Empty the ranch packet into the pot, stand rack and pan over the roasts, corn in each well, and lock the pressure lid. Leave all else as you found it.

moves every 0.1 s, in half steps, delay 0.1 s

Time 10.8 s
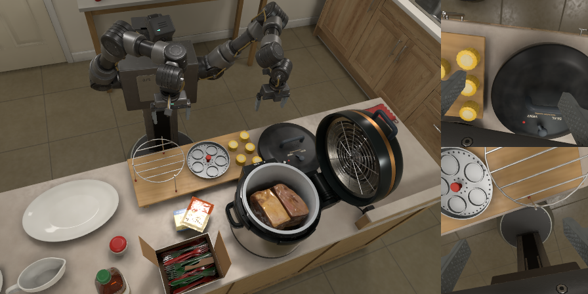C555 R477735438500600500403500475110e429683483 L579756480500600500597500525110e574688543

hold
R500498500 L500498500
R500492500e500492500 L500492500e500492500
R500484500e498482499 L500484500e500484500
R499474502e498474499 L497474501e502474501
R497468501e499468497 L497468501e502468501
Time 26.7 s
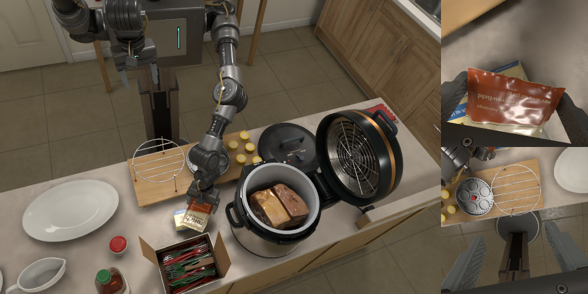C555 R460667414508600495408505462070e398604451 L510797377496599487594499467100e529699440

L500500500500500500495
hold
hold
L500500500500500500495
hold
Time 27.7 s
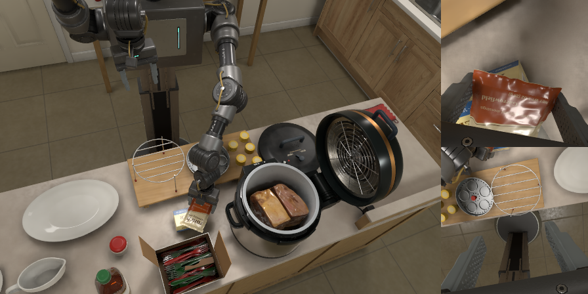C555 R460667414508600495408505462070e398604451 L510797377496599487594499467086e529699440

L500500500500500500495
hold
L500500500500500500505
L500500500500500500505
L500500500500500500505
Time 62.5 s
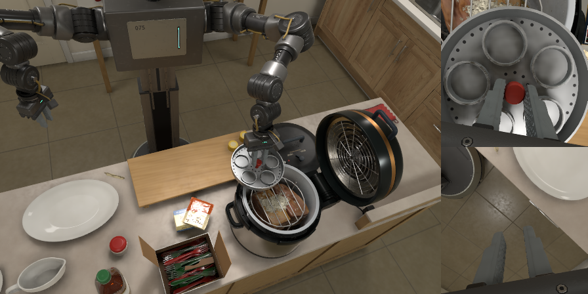C555 R372726419500600500477500403022e321649450 L559733390507596472404499473023e576650465

L576506424498492496500e462544454
L571514429498492496500
L553532448498492499500
L535544465e471560466
L515544483
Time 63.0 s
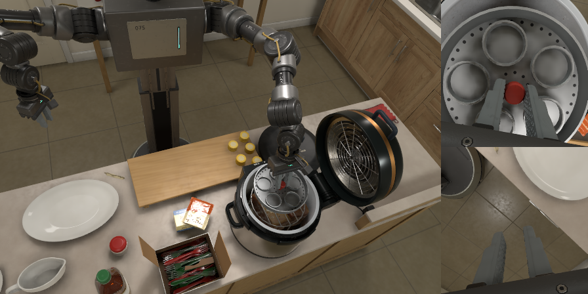C555 R372726419500600500477500403022e321649450 L578737372509596472406500466023e565661453

L505536496
L500516500
L499504502
hold
hold
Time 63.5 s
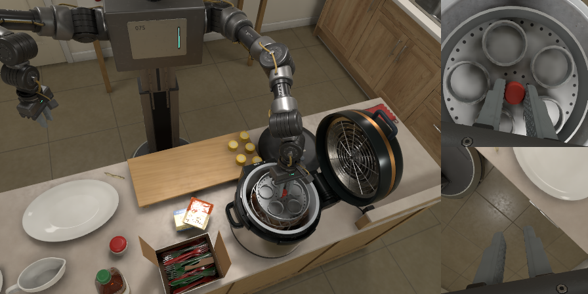C555 R372726419500600500477500403022e321649450 L580744370510595472406500466023e564668451

hold
L499510502
L498520503500498500500
L498530503
L499528502
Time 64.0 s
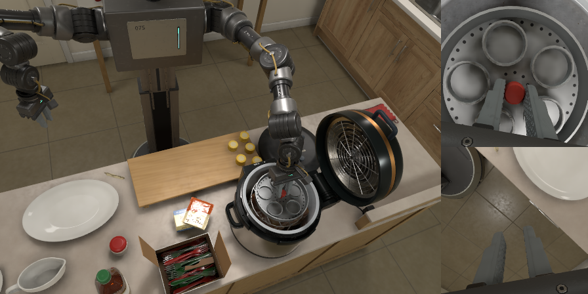C555 R372726419500600500477500403022e321649450 L580746370510595472406500465023e564669451

L499528502
L499522502
hold
L500502500500500500517
hold
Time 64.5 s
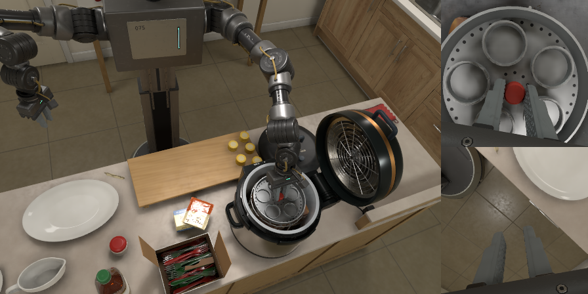C555 R372726419500600500477500403022e321649450 L580753370510595472406500465023e565673451

hold
hold
hold
hold
hold
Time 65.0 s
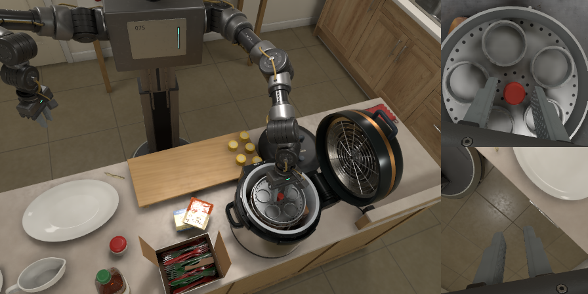C555 R372726419500600500477500403022e321649450 L580753370510595472406500465040e565673450

hold
hold
L500486500
L500470500
L500444504
L496428514500496500505
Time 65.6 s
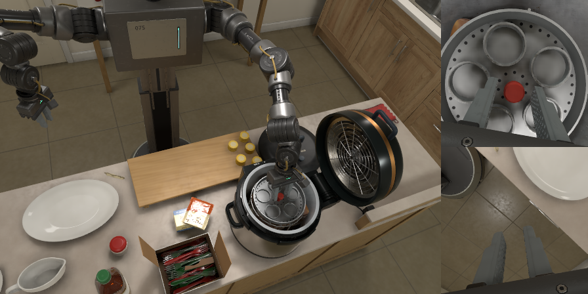C555 R372726419500600500477500403022e321649450 L580750370510595472406500465040e565672451

L487424544503482502500
L478434578506470501511
L472444605506458501500e557436560
L470456620506452501508e549434562
L466472626506446501500e531432556
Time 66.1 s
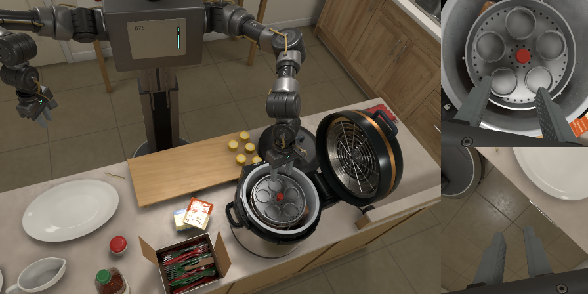C555 R372726419500600500477500403022e321649450 L575733384515596477415500448051e573657460

L464490630507444500504e517434550
L464512630507440497500e508450537
L466532626507438497500e503470523
L467554620505438496500e503496507
L470570611503442495500e503520490
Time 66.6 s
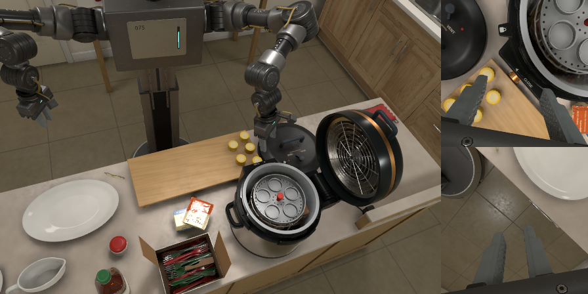C555 R372726419500600500477500403022e321649450 L566732417525596490451504413063e579643472

L475588599503446495500e489524475
L476598590502448492500e482534461
L477602584501450491500e480554453
L475604581499450490500
L477604580500450488500
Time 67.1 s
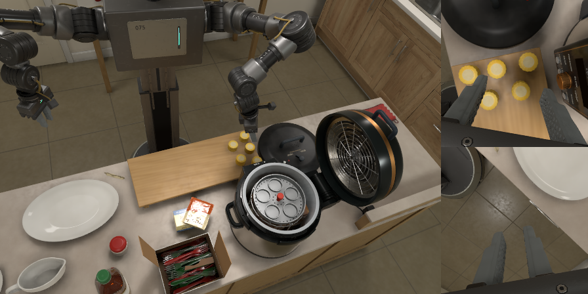C555 R372726419500600500477500403022e321649450 L560754442532595505498506400063e576651465

L478602578498454487500
L483594571498458487500
L484580561497464489500
L487556544498474492500e478554478
L491534527499484495500
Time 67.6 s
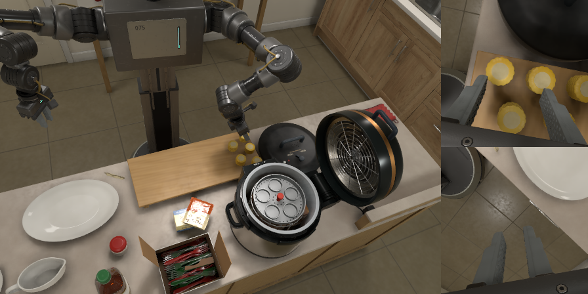C555 R372726419500600500477500403022e321649450 L555779461538591517537502407063e570674453

L496514511
L500504504498498499500
hold
hold
L500500500
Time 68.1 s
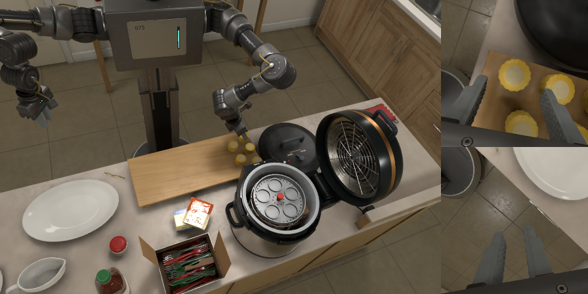C555 R372726419500600500477500403022e321649450 L553784465540590519544499410063e568678452

L502506501
L505514503
L513526506
L519538507
L520540510
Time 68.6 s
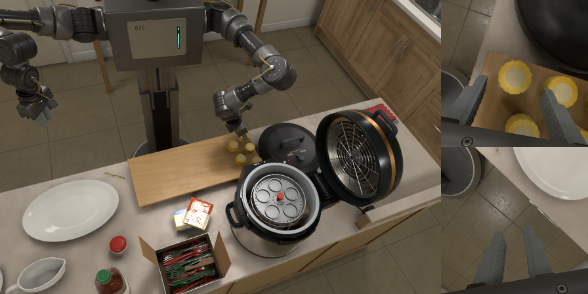C555 R372726419500600500477500403022e321649450 L555786465539590519544500410063e569681452

L515534507
L509520505
L503508502
hold
hold
